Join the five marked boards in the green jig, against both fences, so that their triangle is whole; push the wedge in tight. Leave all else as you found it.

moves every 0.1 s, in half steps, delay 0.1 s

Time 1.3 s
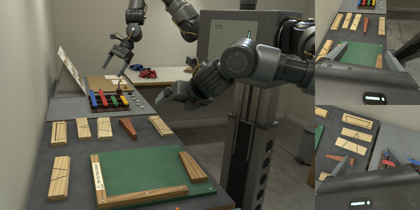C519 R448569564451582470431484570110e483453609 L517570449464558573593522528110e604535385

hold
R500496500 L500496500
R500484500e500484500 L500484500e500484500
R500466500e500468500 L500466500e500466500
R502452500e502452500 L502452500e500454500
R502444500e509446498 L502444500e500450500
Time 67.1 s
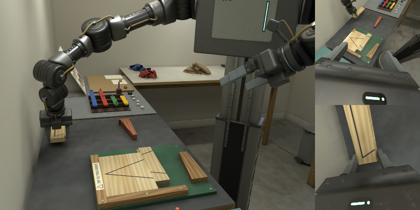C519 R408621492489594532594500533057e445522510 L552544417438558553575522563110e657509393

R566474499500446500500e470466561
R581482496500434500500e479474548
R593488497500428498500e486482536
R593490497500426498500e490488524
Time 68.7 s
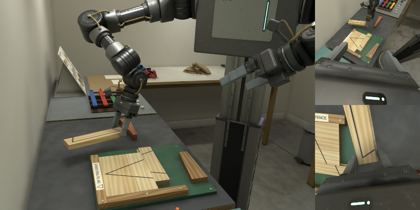C519 R469612487474594479436499577057e438517529 L552544417438558553575522563110e657509393

R579504494500428500500
R579506494500428500500
R580508492498428500500
R579508494498428500500
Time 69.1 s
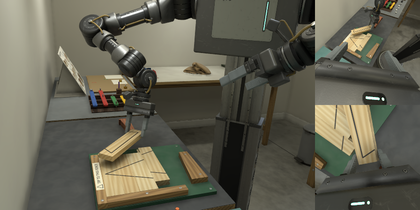C519 R486614486488594469406499534057e438522532 L552544418438558553575522563110e657509393

R577508493498430498500
R571508494498436498500e509516486
R555506494500450500500e506514481
R536504496500466500500e506508485
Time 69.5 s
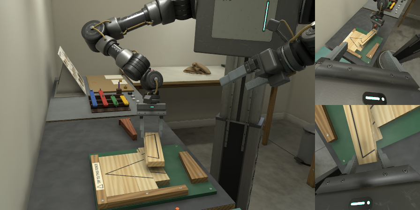C519 R501616485505594466401500486057e440527532 L552544418438558553575522563110e657509393

R519502498500484500500e501506494
hold
hold
R500498500498500500500
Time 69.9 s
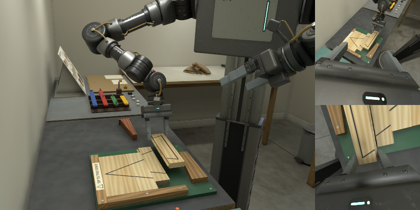C519 R506616484510594468404500471057e441528529 L553544417438558553575522563110e657509393

hold
R500500500
hold
hold
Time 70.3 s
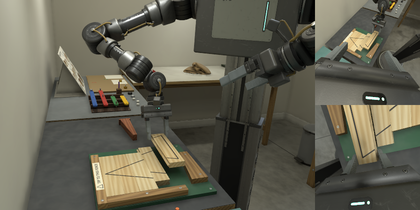C519 R506616484510594467404500471057e441528530 L552544417438558553575522563110e657509393

R500504500
R502514500500500500500
R502526500
R502532502502498500500
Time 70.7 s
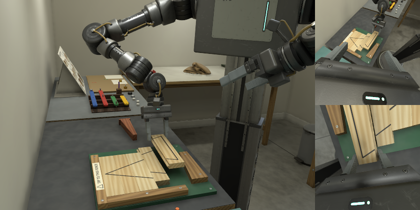C519 R506618484510594467404500471057e441529530 L552544417438558553575522563110e657509393

R502530502
R500524500
R494514499498502500500
R489504495
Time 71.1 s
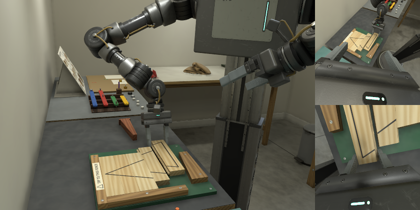C519 R506624485510594469405500470057e443533531 L552544417438558553575522563110e657509393

R484500496500502500500
R485500494500502500500
R489500495500502500500
R491502496
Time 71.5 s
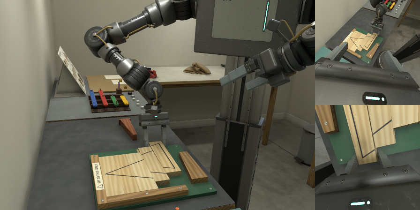C519 R504624484510594468404500471057e442532533 L553544418438558553575522563110e657509393

hold
hold
hold
hold
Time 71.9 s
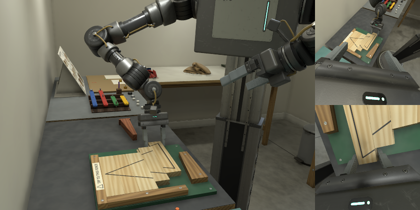C519 R503624484510594468405500470057e442532533 L553544418438558553575522563110e657509393

R494500499500506500511
hold
hold
hold
R499498504500500500500
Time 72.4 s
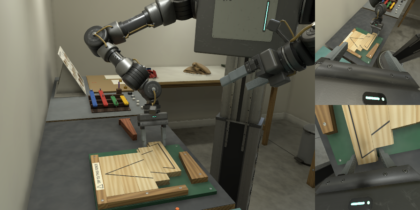C519 R503624483510594468404500471068e442532533 L553544417438558553575522563110e657509393

R502498511
R499498520
R497498530502498500500
R490498537e490488533
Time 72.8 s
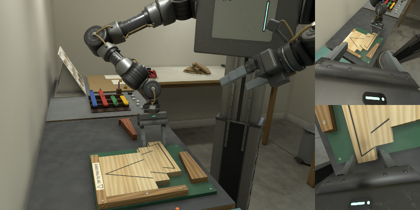C519 R502624485510594468404500471068e442531535 L553544417438558553575522563110e657509393

R481500537e491486541
R477500528e491486541
R476500515e493488531
R479500503e493486515
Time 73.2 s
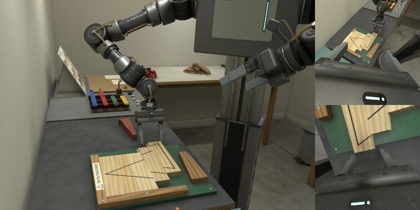C519 R499624492510595469405500470068e440529542 L552544418438558553575522563110e657509393

R484500498
hold
R496500499
hold
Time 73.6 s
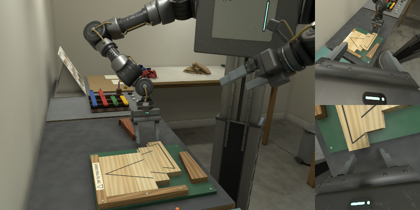C519 R496624492510595469405500470068e439527544 L552544417438558553575522563110e657509393

hold
R501500494500500500470
R503500488
R505500477
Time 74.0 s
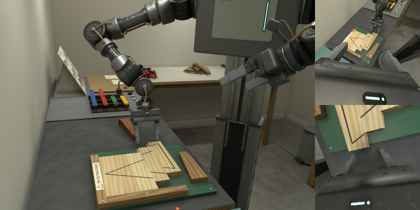C519 R496624492510595469405500470068e439527544 L552544418438558553575522563110e657509393

R507500469
R509500463
R509498459
R510498457
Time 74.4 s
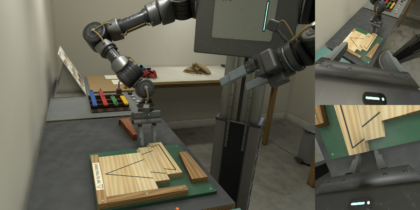C519 R497624486510595469405500470038e440528538 L552544418438558553575522563110e657509393

R510500457
R507500461
R507500463
R507500469
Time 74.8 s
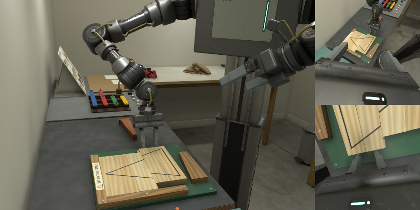C519 R499624478510595469405500470038e442529530 L552544417438558553575522563110e657509393

R504500474
R503498478
R502498484
R502500490
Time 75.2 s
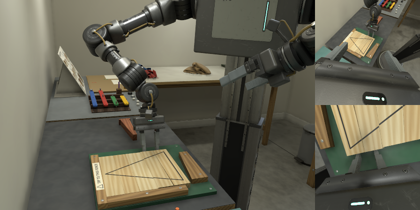C519 R500624472510595469405500470038e443530524 L552544417438558553575522563110e657509393

R501500494
R500500498
R499500504
R498500508
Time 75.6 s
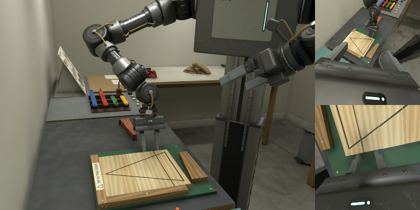C519 R499624472510595469405500470038e443530523 L552544418438558553575522563110e657509393

R497500512
hold
hold
hold
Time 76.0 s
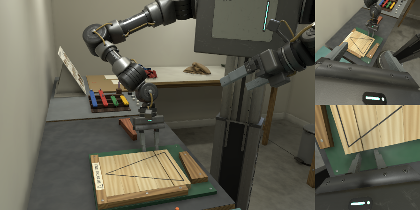C519 R499624473510595469405500470038e443530525 L553544417438558553575522563110e657509393

hold
hold
R500490500500500500530
R500480502
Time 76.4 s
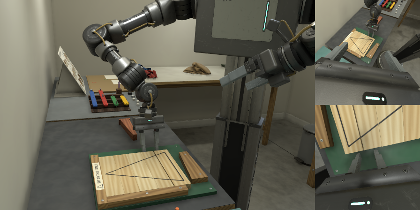C519 R499624473510595469405500470038e443530525 L553544417438558553575522563110e657509393

R497466503e490476498
R495456511e485468505
R487456532498500500500e480466532
R477464556
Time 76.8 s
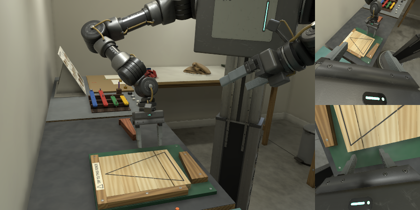C519 R499618474510594469405500470068e441525526 L552544417438558553575522563110e657509393

R465476582498498500500
R459484599
R455492609496498499500
R455494607496498499500
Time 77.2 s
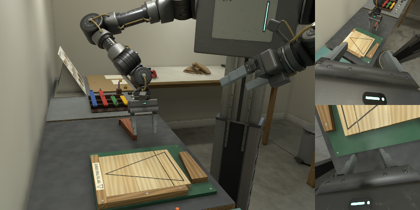C519 R492612489510594468405500470068e436519545 L552544417438558553575522563110e657509393

R455498607496498499500
R455502605
R455506607498496500500
R453510606498496500500
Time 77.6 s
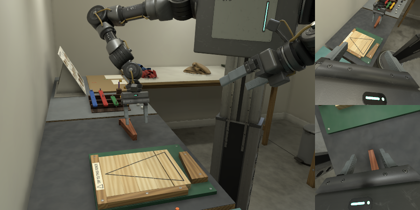C519 R483612511511593466405500469068e438509573 L552544418438558553575522563110e657509393

R453514604496498499500
R456518603496498499500
R458520601
R460518593498498500500
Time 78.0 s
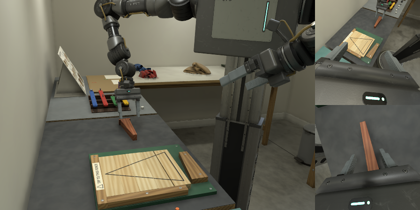C519 R473614533513592464406500466068e443499589 L552544418438558553575522563110e657509393

R469514571
R481510547
R493506521
R496502507
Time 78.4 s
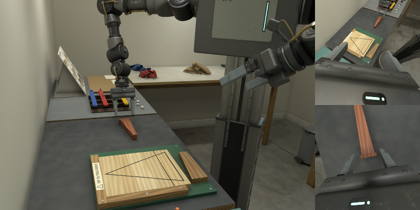C519 R467617548513592463406500466068e445494593 L552544418438558553575522563110e657509393

hold
hold
hold
R500506500
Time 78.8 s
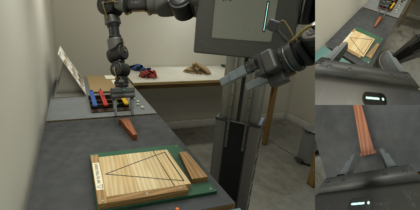C519 R466617549513592463406500466068e445494593 L553544417438558553575522563110e657509393

R500514500
R500524500
R500532500
R500534502
